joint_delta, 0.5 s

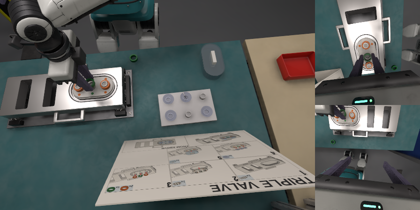R joints 145 47 -105 119 -45 96 -110, 300 -180 1119, 0 0 -100, 0 -100 0, 128. L joints 112 2 -108 69 -63 84 -23, 498 -19 973, -1 0 -100, -99 -11 1, 31. Torso joints 325. Base. Camera 751 232 1476, -33 -4 -94, -3 100 -4

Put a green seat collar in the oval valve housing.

R499499499498499500499500 L489498495502493489502494 B500500500
